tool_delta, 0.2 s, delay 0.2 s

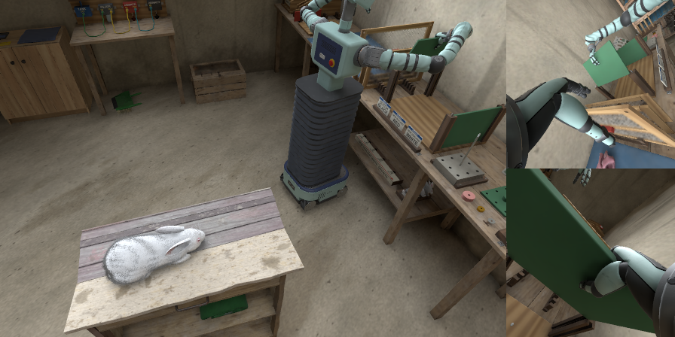R 1084 848 1884, -7 97 24, -25 -25 94, 6, tips 12 28 104, 18 46 105, 3 47 105. L 710 777 2227, 28 94 -19, -79 34 51, 81, tips 13 10 103, 18 -89 104, 3 -89 105. Base. Camera 1241, 0 71 71, 100 0 0

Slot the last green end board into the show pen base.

R501547510531499500494t502527487i498480489m501491495 L499501500 B500500500
